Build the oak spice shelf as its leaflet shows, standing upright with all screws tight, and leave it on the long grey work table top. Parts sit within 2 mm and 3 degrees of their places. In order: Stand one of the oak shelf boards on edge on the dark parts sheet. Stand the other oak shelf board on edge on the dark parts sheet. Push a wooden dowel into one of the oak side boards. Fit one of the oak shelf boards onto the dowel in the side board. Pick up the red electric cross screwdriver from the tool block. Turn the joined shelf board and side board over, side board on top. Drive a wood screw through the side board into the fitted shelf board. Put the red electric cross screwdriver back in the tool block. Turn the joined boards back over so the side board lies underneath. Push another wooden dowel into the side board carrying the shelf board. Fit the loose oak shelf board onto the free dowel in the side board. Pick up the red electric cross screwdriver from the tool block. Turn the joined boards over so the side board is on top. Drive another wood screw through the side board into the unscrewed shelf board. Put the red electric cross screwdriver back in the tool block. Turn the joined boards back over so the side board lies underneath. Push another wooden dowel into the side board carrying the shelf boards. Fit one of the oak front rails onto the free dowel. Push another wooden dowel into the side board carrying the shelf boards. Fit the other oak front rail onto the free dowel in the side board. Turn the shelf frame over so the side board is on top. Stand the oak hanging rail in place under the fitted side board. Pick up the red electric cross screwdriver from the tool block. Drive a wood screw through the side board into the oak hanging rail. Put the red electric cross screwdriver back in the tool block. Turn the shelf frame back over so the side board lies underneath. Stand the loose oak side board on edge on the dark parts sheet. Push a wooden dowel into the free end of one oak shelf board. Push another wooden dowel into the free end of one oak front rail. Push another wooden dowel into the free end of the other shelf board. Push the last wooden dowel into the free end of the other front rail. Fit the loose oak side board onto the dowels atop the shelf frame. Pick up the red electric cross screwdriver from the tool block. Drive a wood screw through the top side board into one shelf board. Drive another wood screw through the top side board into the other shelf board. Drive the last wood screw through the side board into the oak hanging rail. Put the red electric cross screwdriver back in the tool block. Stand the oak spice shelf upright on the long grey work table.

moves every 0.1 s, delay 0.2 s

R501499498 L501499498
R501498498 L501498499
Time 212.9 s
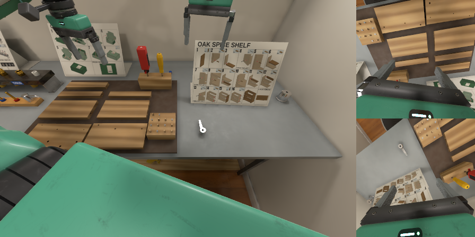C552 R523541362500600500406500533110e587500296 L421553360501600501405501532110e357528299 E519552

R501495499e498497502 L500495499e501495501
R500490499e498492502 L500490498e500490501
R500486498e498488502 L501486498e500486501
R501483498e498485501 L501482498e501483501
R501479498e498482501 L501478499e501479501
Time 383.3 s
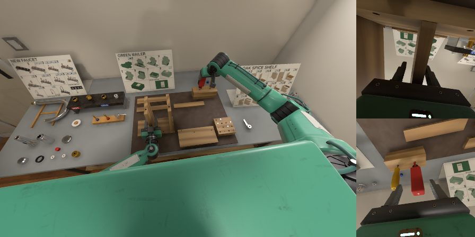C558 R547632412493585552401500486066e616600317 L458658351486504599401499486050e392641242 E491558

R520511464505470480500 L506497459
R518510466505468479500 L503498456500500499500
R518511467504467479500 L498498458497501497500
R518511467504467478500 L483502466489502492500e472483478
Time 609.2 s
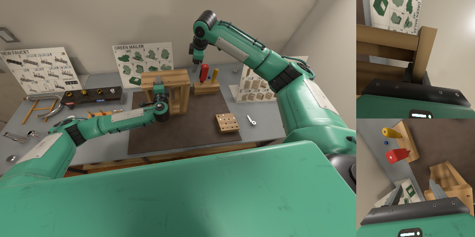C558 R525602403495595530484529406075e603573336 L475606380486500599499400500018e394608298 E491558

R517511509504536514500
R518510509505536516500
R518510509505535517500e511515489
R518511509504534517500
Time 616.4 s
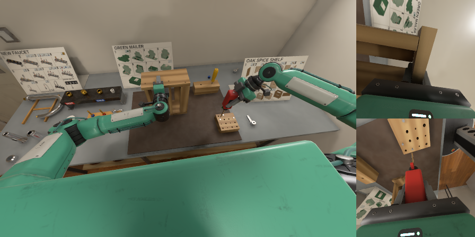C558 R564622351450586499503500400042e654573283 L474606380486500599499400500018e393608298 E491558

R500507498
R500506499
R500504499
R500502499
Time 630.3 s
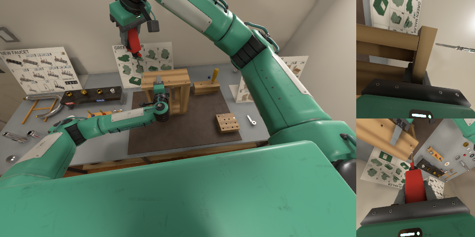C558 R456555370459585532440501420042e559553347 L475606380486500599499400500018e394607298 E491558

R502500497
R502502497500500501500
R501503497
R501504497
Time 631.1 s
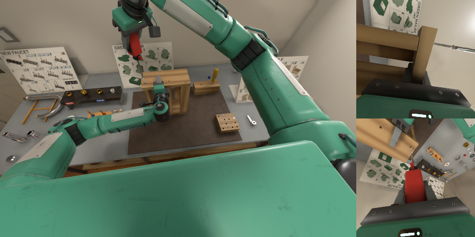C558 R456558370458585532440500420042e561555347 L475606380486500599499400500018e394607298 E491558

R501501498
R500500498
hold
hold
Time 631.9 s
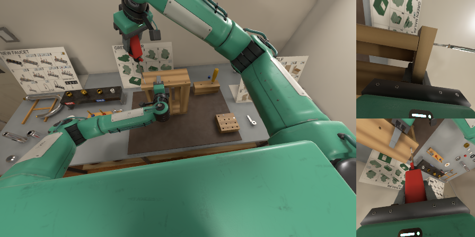C558 R456560370458585532440501420042e561556347 L475606380486500599499400500018e394607298 E491558

R501500498
R501501498
R501501498
R501500498
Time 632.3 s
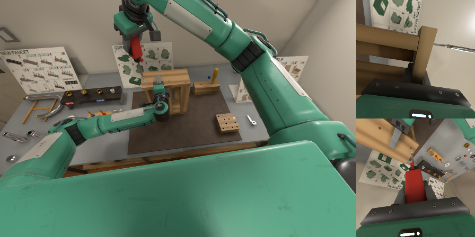C558 R456561370458585532440501420042e561557347 L475606380486500599499400500018e394607298 E491558

hold
hold
hold
R501499498
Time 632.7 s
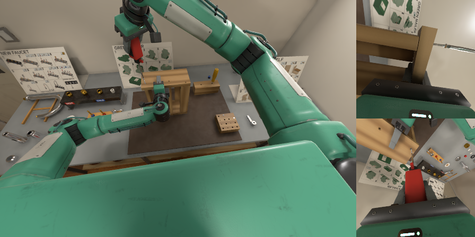C558 R456561370458585532440501420042e561557347 L475606380486500599499400500018e394607298 E491558

hold
R501501498
R500502499
R500503499
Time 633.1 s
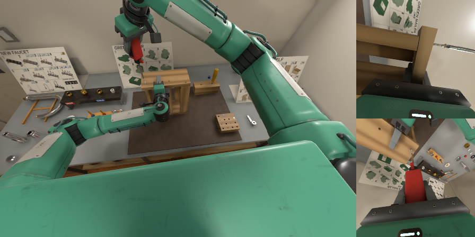C558 R456562370458585532440501420042e561558347 L475606380486500599499400500018e394607298 E491558

R501503498
R501504498
R501503498
R500504498
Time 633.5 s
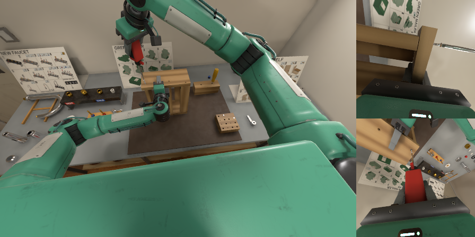C558 R456564370459585532440501420042e562559347 L475606380486500599499400500018e394607298 E491558

R500505499
R499507499
R499508499
R500509499
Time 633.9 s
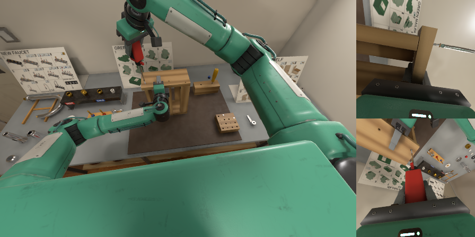C558 R456564370458585532441501420042e562559347 L475606380486500599499400500018e394607299 E491558

R500509500
hold
hold
hold
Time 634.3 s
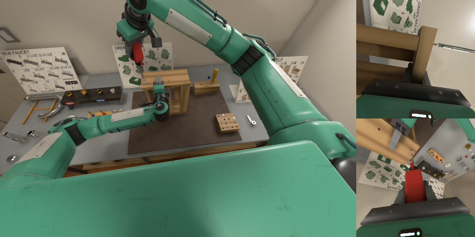C558 R456564370458585533441501420042e562559347 L475606380486500599499400500018e394607299 E491558

hold
hold
R499508499
R499509499
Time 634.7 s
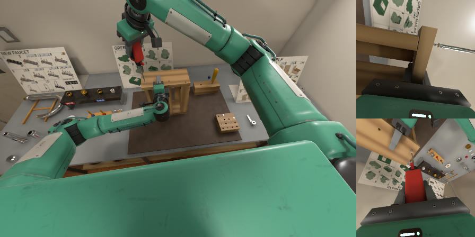C558 R456564370458585532441501419042e562559347 L475606380486500599499400500018e394607299 E491558

R499511499
R499512500
R499513500
R499514500
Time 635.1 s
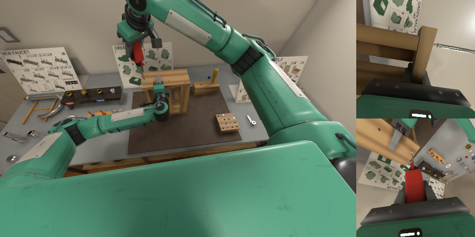C558 R456565370458585533441502419042e562560347 L475606380486500599499400500018e394607299 E491558

R498514500
Re500505500
R498514500
hold
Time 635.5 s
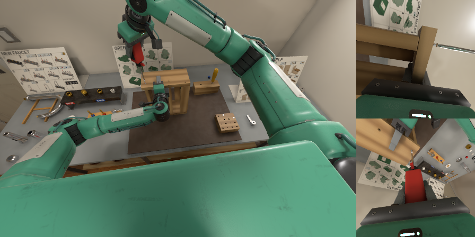C558 R456565370458585533441502419042e562560348 L475606381486500599499400500018e393607299 E491558

hold
R499514501
hold
R498514500
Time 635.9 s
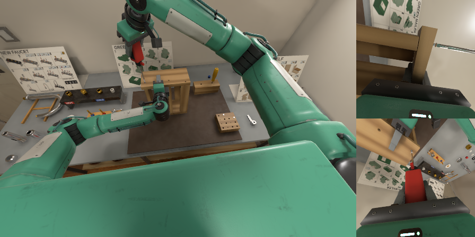C558 R456564370458585533441502419042e562558348 L475605380486500599499400500018e393607299 E491558

hold
hold
R499514500
hold
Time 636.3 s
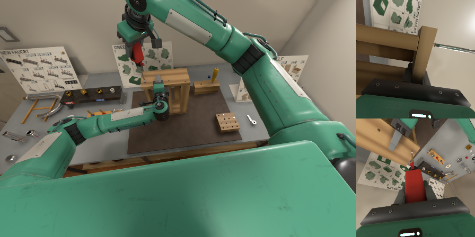C558 R456565370458585533441502419042e562559348 L475605381486500599499400500018e393607299 E491558

hold
hold
R498514500
hold
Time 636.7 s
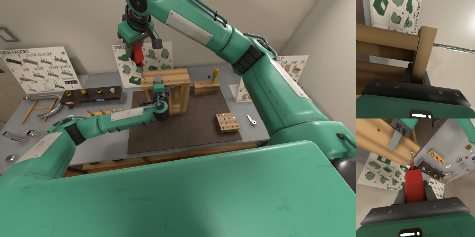C558 R456565370458585533441502419042e563559348 L475605380486500599499400500018e393607299 E491558

hold
hold
R499513501
R499513500
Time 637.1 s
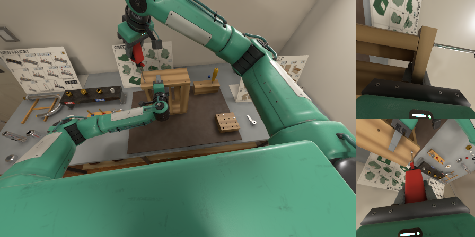C558 R456566370458585532441502419042e562559348 L475605380486500599499400500018e393607299 E491558

R499513500
R499514500
hold
hold
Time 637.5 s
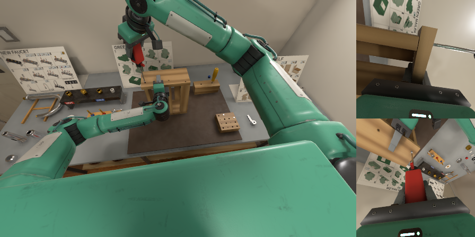C558 R456566370458585532441502419042e563559348 L475605380486500599499400500018e393607299 E491558

hold
R498514500
hold
hold
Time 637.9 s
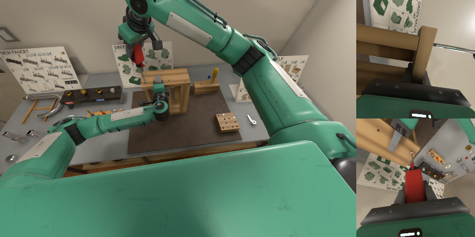C558 R456566370458585532441502419042e563560348 L475605380486500599499400500018e393607299 E491558

R499514501
hold
R499514500
hold
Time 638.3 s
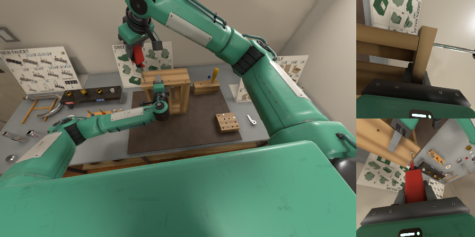C558 R456567370458585532442502419042e563560348 L475605380486500599499400500018e393607299 E491558

hold
R499514501
hold
R499514500
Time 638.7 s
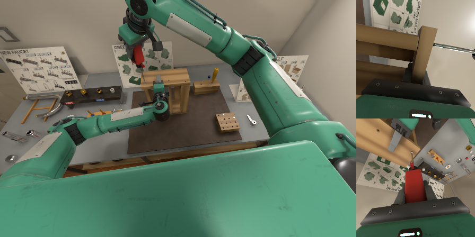C558 R456567370458585532442502419042e563560348 L475605380486500599499400500018e393607299 E491558

R498514500
hold
R499514500
R499514500
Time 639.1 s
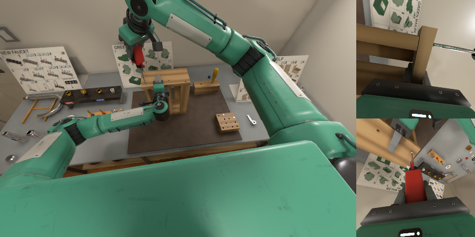C558 R456567370458585532442502419042e563560348 L475605380486500599499400500018e393607299 E491558

hold
R498514501
R498515501
hold
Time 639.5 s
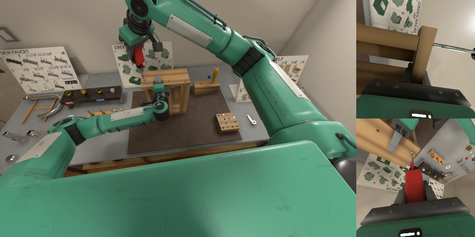C558 R456567370458585532442502419042e563560348 L475605380486500599499400500018e393607299 E491558

R499515500
hold
hold
R498515501
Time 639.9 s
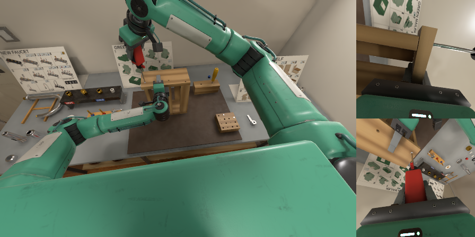C558 R456568370458585532442502419042e563561348 L475605381486500599499400500018e393607299 E491558

hold
R499515500
R499515500
hold
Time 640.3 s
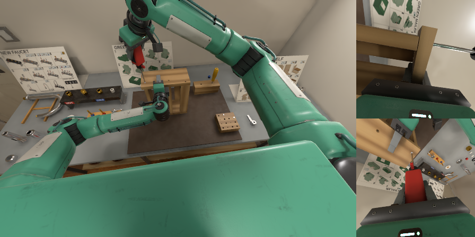C558 R456568370458585532442502419042e563561348 L475605381486500599499400500018e393607299 E491558

R498515501
R498515501
hold
R499515501
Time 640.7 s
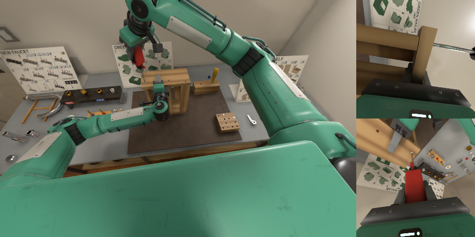C558 R456568370458585532442502419042e563561348 L475605381487500599499400500018e393607300 E491558

hold
hold
hold
R499515500
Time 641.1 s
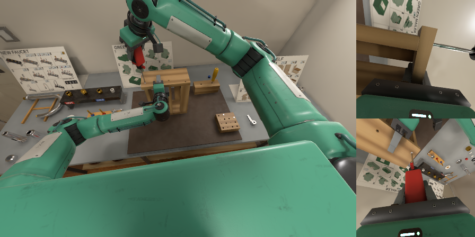C558 R456568370457585532442502418042e563561348 L475605381487500599498400499018e393607299 E491558

R499516500
R499517501
R499518501
R498519501
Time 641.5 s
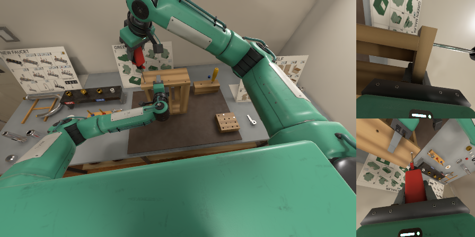C558 R456568370457584532442502419042e563561348 L475605381487500599498400499018e393607299 E491558

hold
R498520501
hold
hold
hold
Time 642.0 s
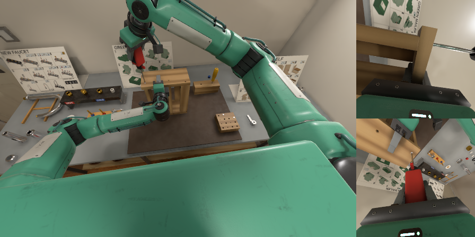C558 R456569370457584533442502419042e563561348 L474605381487500599498400499018e393607300 E491558

hold
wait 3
R499516501
R499511501
R499504500
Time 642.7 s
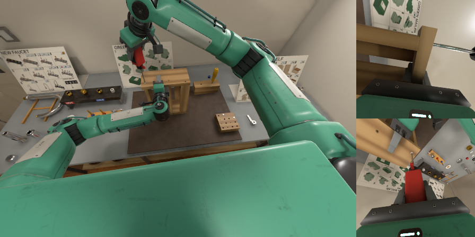C558 R456569370457584533442502419042e563561348 L475605381487500599498400499018e393607300 E491558

R500494499
R502483498499501500500
R508473498500499500500
R526478500500496500500
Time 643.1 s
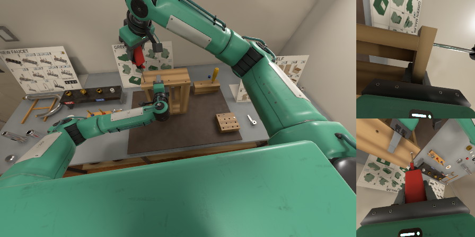C558 R456568370458585532441501420042e563561347 L475605380487500599498400499018e394607299 E491558

R545487503500494500500
R557498502499492500500
R561503498499491499500
R562509492500490499500e557516486
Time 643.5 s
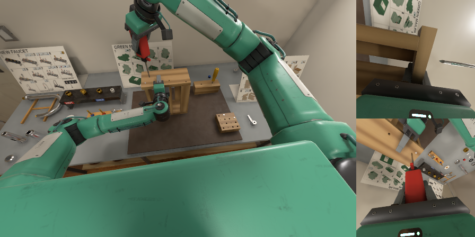C558 R466560371457585529445501417042e571558347 L475605380487500599498400499018e394607299 E491558

R561512488500490500500e560516481
R561514486500490500500
R561514486499490500500
R561515485499490499500
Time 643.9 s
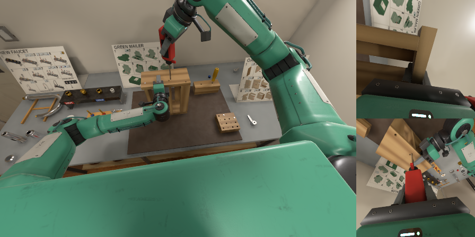C558 R492564369454586523457501410042e595565341 L475605379487500599498400499018e393607298 E491558

R561514485500490499500
R561514485500490500500
R561515486499491500500
R559517486499491500500
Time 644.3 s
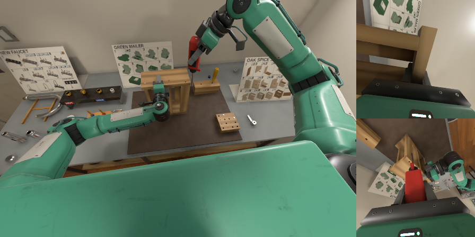C558 R517570364451586516470501405042e619571328 L475605380487500599498400499018e393607298 E491558

R556519486500490499500
R548527487500490500500
R539536489500490500500
R530546490500490500500e522499465
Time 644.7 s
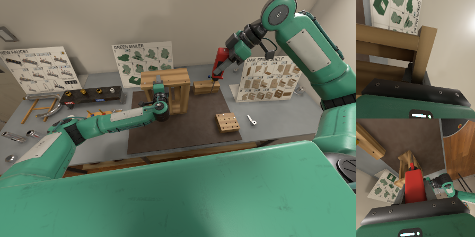C558 R542578359449586508484500401042e639573308 L474605380487500599498400500018e393607298 E491558

R523552491500491501500
R520556492500493501500
R518555492500495500500
R512544494
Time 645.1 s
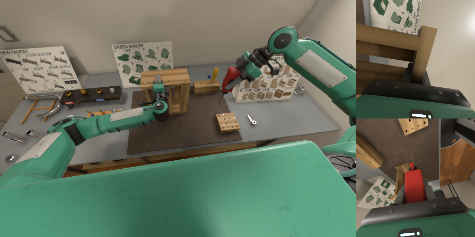C558 R556597355448585501498500400042e650572292 L474605380487500599498400500018e393607299 E491558

R506530496
R502517497500500500500
R500509498
hold
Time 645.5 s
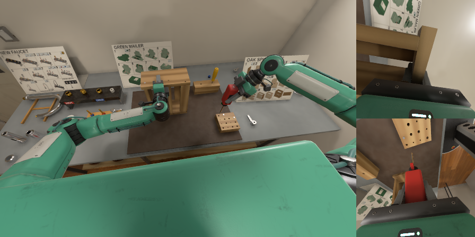C558 R561616353448585498503500400042e652574285 L474605380487500599498400500018e393607299 E491558

hold
hold
hold
hold
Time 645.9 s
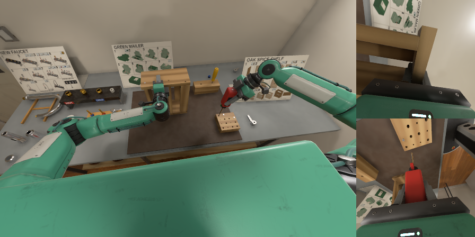C558 R562619353448585498503500400042e652574285 L474605380487500599498400499018e393607299 E491558

R498498499
hold
hold
hold
R508499498
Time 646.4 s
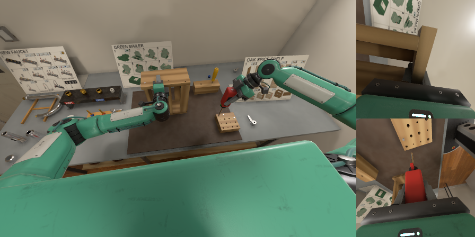C558 R561619353448585498503500400042e652574285 L474605380487500599498400500018e393607299 E491558

R518499498
R530499498
R537500498
R541501498
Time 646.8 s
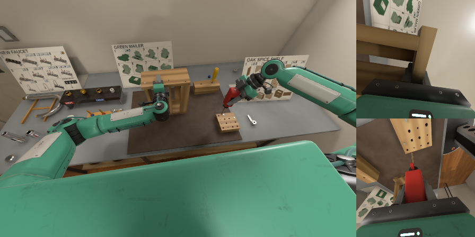C558 R566619353447585498503500400042e654572283 L475605380487500599498400500018e393607299 E491558

R540501498
R532502499
R522504499501500499500
R511506498
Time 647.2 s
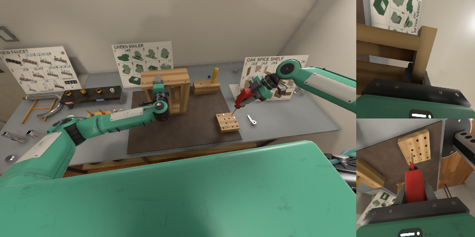C558 R583621353447585498503500400042e658564274 L474605380487500599498400500018e393607299 E491558

R503507498
R500507498
R499505499
R499503499
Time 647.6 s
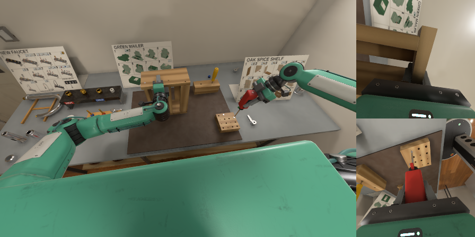C558 R587624353448585499503500400042e658561272 L474605380487500599498400500018e393607299 E491558

R499501498
R499501498
hold
hold
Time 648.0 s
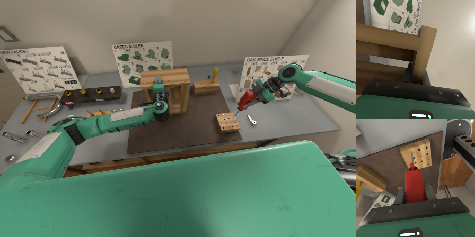C558 R588625354448585499503501400042e658562273 L474605380487500599498400500018e393607299 E491558

R500500498
R500499498
R500496498
R499492499
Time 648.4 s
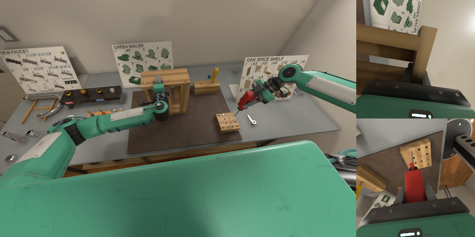C558 R588625354448585499503500400042e659562273 L474605380487500599498400500018e393607299 E491558

R499487499
R499484499
R500483498
R500483498
